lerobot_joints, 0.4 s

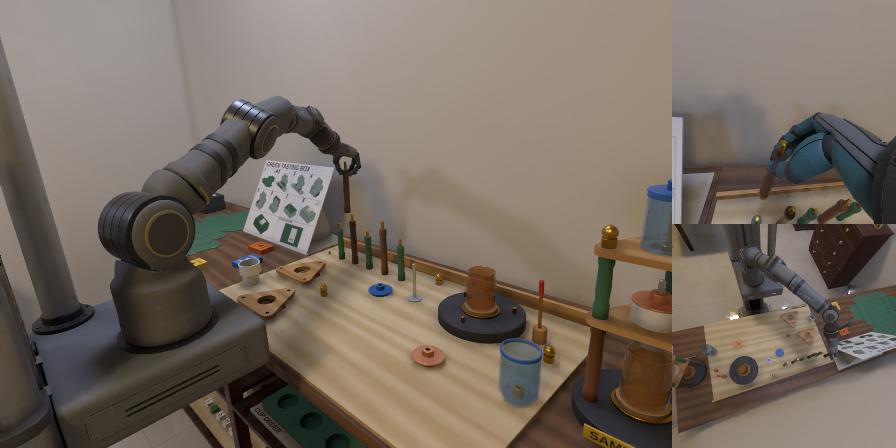R joints -13 57 33 46 -60 44 92, 693 284 280, 26 45 -85, 87 -49 0, 12, tips 13 27 104, 18 52 105, 3 52 105. Torso joints 568. Base. Camera -94 -618 492, 60 74 -30, 76 -65 -8
{"j1.pos": -12.7, "j2.pos": 57.5, "j3.pos": 32.8, "j4.pos": 46.1, "j5.pos": -60.1, "j6.pos": 44.2, "j7.pos": 92.2, "grip.pos": 15, "thumb_x.pos": 12.9, "thumb_y.pos": 26.7, "thumb_z.pos": 104.2, "index_x.pos": 17.6, "index_y.pos": 51.6, "index_z.pos": 105.0, "middle_x.pos": 2.7, "middle_y.pos": 51.7, "middle_z.pos": 105.2, "t1.pos": 568.0, "forward.pos": 0.0, "left.pos": 0.0, "turn_left.pos": 0.0}

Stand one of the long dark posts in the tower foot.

{"j1.pos": -1.1, "j2.pos": 50.0, "j3.pos": 28.1, "j4.pos": 58.5, "j5.pos": -58.3, "j6.pos": 39.0, "j7.pos": 97.1, "grip.pos": 0, "thumb_x.pos": 14.8, "thumb_y.pos": 43.0, "thumb_z.pos": 98.7, "index_x.pos": 17.1, "index_y.pos": 41.9, "index_z.pos": 101.5, "middle_x.pos": 3.2, "middle_y.pos": 46.7, "middle_z.pos": 103.4, "t1.pos": 568.0, "forward.pos": 0.0, "left.pos": 0.1, "turn_left.pos": 0.0}
